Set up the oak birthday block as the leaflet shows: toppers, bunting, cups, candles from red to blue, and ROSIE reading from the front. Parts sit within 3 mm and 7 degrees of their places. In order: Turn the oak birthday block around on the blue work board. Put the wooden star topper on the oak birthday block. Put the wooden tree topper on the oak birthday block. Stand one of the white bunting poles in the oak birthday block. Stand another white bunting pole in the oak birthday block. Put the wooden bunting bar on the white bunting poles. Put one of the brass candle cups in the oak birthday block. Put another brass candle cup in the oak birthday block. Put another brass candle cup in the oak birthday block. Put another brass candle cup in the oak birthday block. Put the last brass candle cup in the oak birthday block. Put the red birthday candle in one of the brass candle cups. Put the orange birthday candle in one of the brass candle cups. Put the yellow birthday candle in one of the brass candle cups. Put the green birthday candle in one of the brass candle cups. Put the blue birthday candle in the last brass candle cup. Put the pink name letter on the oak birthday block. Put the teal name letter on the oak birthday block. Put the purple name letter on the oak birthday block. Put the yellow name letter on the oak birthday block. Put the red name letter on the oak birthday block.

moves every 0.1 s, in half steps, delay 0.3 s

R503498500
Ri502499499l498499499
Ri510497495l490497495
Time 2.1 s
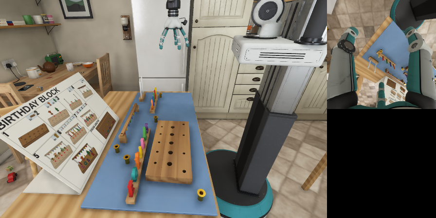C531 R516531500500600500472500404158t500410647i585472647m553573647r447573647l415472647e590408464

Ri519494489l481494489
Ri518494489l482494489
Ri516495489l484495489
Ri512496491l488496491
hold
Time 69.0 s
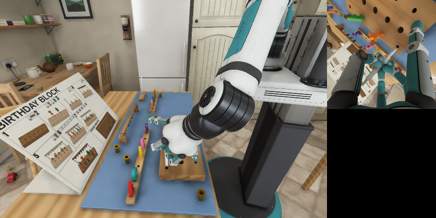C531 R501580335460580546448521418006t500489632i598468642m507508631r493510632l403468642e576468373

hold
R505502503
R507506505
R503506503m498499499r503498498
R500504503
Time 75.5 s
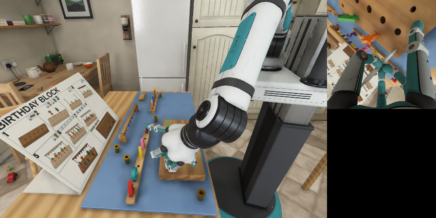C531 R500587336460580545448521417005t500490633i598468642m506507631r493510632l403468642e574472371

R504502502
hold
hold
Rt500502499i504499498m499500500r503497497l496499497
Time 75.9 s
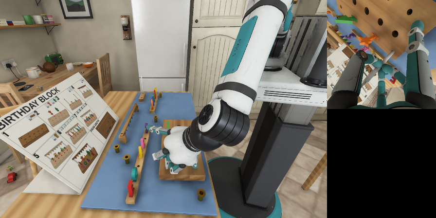C531 R501588336460580545448521417005t500489633i598468642m506507631r493510632l403468642e574472370

Rt500501500i501500499r501499499l499500499
Rt500499500i499500500m500501500r500501500l499500500
Ri498501502r500501500
Rt500498500i501500500m501501500r500501500
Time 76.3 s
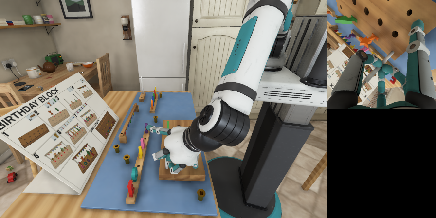C531 R502588336460580545448521417005t500489633i599468641m506507631r493510632l403468642e574472370

Rt500497500i502499499m501502500r499501500l497499498
R501498502t500494500i508497494m503505501r497504500l491497494
Rt500492500i510496492m505508501r495507500
Rt500490500i509497492m507510501r494509500
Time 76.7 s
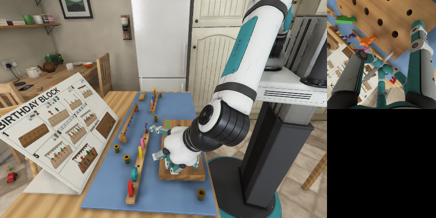C531 R502588336460580545448521417008t500488633i599468641m507508631r492511633l403468642e574472370

Rt500491500i507498494m506509501r494508500l496499497
Ri505498495r497504500l496499497
Ri504499496l496499497
Rm501502500l496499496
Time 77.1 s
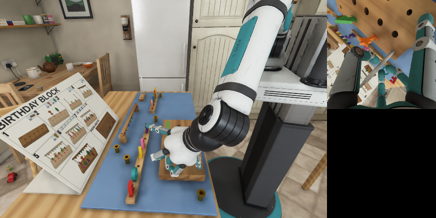C531 R502588336460580545448521417027t500478633i608465634m512516632r487518632l396466637e574473370

Rl496499496
hold
Rl496498496
hold
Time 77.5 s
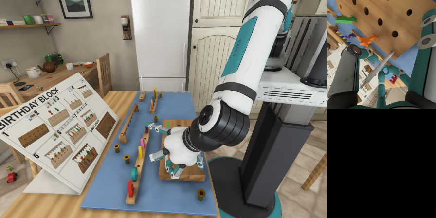C531 R502588336460580545448521417035t500474633i612464630m515521633r485521632l393465635e574473370

hold
R501494502
R501490502
R501486502
R503478503
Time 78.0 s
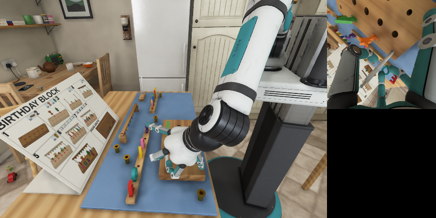C531 R502588336460580545448521417036t500474633i612464629m515521633r485521632l393465635e574473370

R503468503
R501456502
R501444502498502501500
R502436506490512500500
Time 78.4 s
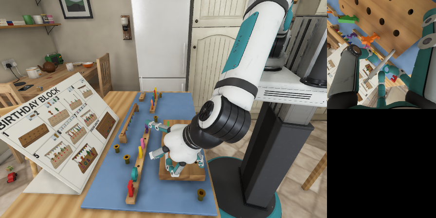C531 R501586336460580545448521417036t500474633i612464629m515521633r485521632l393465635e574471371

R502434512477524501500
R501438520459548500500
R500446528445568499500
R500458528448568496500
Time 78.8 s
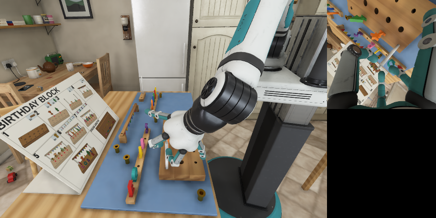C531 R502575336462581544445518419036t500474633i612464629m515521633r485521632l393465635e577465375

R501470523459558495500
R500484513478534495500
R501494504492512496500
hold
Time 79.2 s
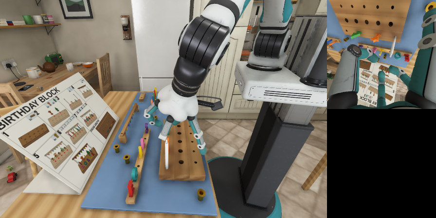C531 R502564340477594526415494447036t500474633i612464629m515521633r485521632l393465634e578454388

hold
Rr499501500
Rt500493506m504506506r495506506
Rt500476513m516522515r484522515
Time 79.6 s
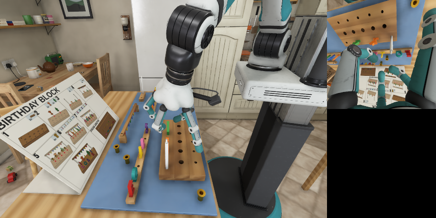C531 R502562341484597519408492462036t500474633i612464629m515521633r485521632l393465634e578452391

Rt500452515m527537516r473537516
Rt500449508m532543508r468544508
Rt500464501m522530500r478530500
Rt500480497m513518496r487518496
hold
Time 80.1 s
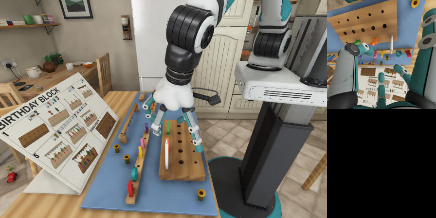C531 R502562342484597519408492462083t500450646i612464629m529540647r471540647l393465634e578452391

hold
hold
hold
hold
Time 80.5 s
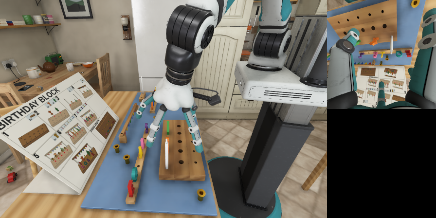C531 R502562341484597519408492462158t500412647i612464629m552571647r448571647l393465634e578452391

R495488509t500506500m498497500r502497500l494498495
R485480523t500509500m496494500r504494500
R467478548t500511500m494492500r506492500
R450484572t500510500m494492500r506492500
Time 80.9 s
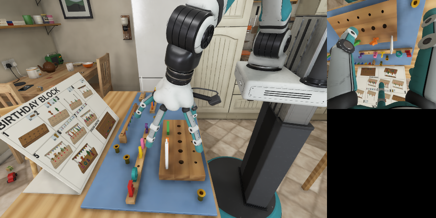C531 R502562341484597519408492462158t500410646i612464629m553573646r447573646l393465634e578452391

R440490593t500508500m494491500r506492500
R438496608t500506500m493491500r506491500
R440500613498502501500t500504500m493491500r507491500
R443504617497506500500t500505500m493491500r507491500
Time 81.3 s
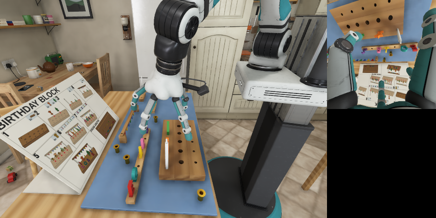C531 R495558351484597519408492462142t500422647i612464629m547564647r453564647l389464631e576451396

R448506620493512498500t500506500m493491500r507491500
R454510620490518498500t500507500m493491500r507490500
R460512621489522496500t500508500m493490500r507490500
R462514621489524496500t500508500m493490500r507490500
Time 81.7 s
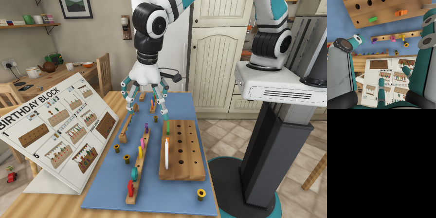C531 R481559375485597518407492463119t500429647i612464629m539553647r461554647l389463631e571450405

R465518624489524496500t500508500m493490500r507491500
R469520626488524495500t500508500m493490500r507490500
R476522626489524493500t500509500m493490500r507490500
R479522626491522495500t500510500m493490500r507490500
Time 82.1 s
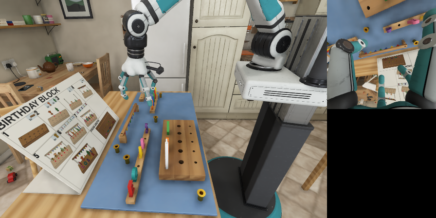C531 R471562401490599512402493479095t500439647i612464629m531542647r469542647l389463631e565452416

R485524626491520495500t500511500m493490500r507490500
R487526627493518495500t500511500m493490500r507490500
R493526627496514495500t500511500m493490500r507490500
R497528626499508498500t500511500m493491500r507490500
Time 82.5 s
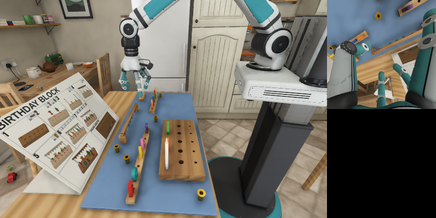C531 R465567428497600504400497497069t500450647i612464629m522531647r477531647l389463631e557457428

R502530625t500511500m496495500r504495500
R506530624t500511500m497496500r503496500
R511530618500500500500t500511500
R512530606t500504499m499498499r501498499
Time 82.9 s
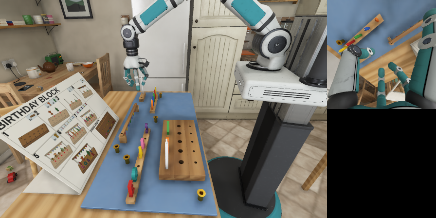C531 R462573456500600500400500508041t500463647i612464629m514520647r485520647l389463631e552464441

R513524585t500508496i499500501m495493496r505493496l500500499
R514518564t500502500i501500500m500500499r501499500l498500498
R512520540t500503501m501501501
R506524521t500501502
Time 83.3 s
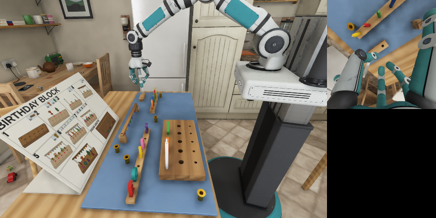C531 R464581481501600500400501508027t500476647i612464629m512516647r488516647l389463631e549471453

R504530507t500505498i498500501m498497499r502497498l498499498
R501530502t500501500i499500500m500501500r499501500l496499496
R503518500
hold
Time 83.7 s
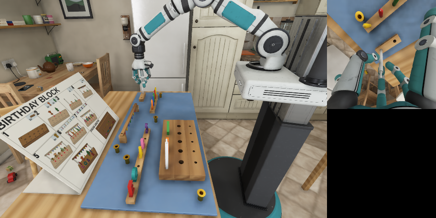C531 R465586491500600500400500508023t500479647i614464629m511515647r489515647l390464632e549474458

Ri501500500
Ri500500501
Ri500500501
hold
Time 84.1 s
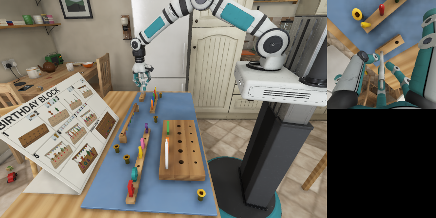C531 R465590491500600500400500508022t500480646i612464629m511516646r489515646l390464631e548477458

R502498499
hold
R502498499i502499498
Ri502499498
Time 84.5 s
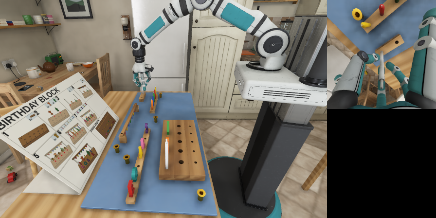C531 R465590491500600500400500508023t500480647i612464630m511516647r489515647l389464631e548476458

hold
hold
Rt500503500m498497500r502497500l498499498
Rt500505500m497496500r503496500
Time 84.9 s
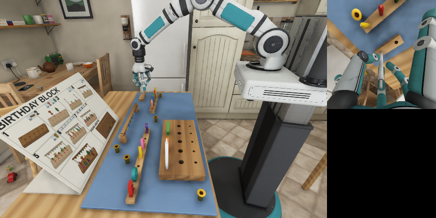C531 R465590491500600500400500508023t500480647i612463630m511516647r489515647l389464631e547476458

Rt500505500m497496500r503496500
Rt500505500m497495500r503496500
Rt500505500m497495500r503496500
Rt500505500m497495500r503496500
Rt500505500m497495500r504495500
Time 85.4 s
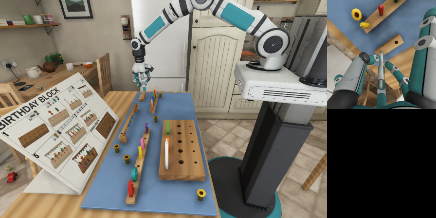C531 R465590491500600500400500508015t500484647i613463629m509513647r491512647l389464631e547476458

Rt500502499m499498499r502498499
Rt500505497i498501502m497496497r503496497l499500499
Rt500507495i495502505m496495495r504495495l503501503
R503492500i493502506l506502505
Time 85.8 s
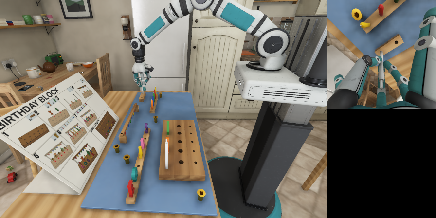C531 R465590491500600500400500508007t500489648i613463629m507509648r493509648l389464631e548476458

R503478500i493502506l506502505
R503462500i494502505m496496497l505502504
R505452496t500506497i494502505l503501502
R511444478
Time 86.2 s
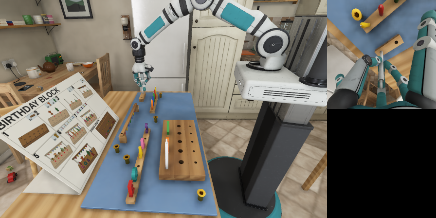C531 R465590491500600500400500508006t500489647i609465633m507508647r493509647l392465634e548476458

R522436451
R534436425
R544444405
R547456394
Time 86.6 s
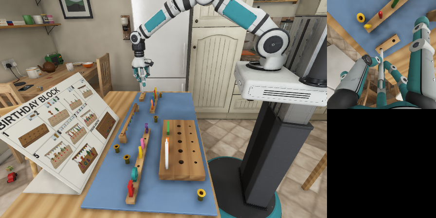C531 R466580489500600500400500508006t500489647i602467638m507509647r493509647l401468641e551471456

R548466391
R549476390
R551482389
R552490387499498498500
